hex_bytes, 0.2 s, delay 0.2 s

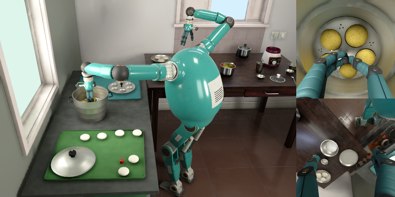R 333 715 2146, 0 100 0, -61 0 -79, 126, tips 0 -75 146, 12 74 147, -12 74 147. L -360 930 1545, 3 100 -5, -19 6 98, 7, tips 0 14 144, 12 -8 146, -12 -11 146. Base. Camera 1046, 1 51 86, 100 -2 0

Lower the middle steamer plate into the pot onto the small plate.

800800800800800800000800800800800800800800800800800800800800800800F2F80090988180073885580070087A800800800
